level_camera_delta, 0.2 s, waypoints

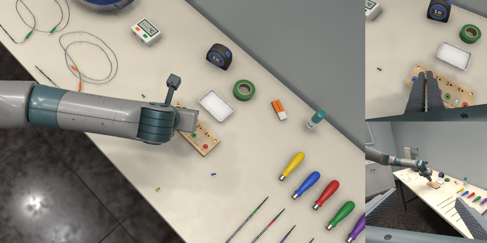R 150 533 -352, -17 27 95, 97 21 11, 128. L 51 879 422, 24 83 50, 97 -15 -22, 5. Camera 934, 6 91 41, 100 -7 0

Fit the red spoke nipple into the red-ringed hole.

R500500500500500500500 L531495458536511493501
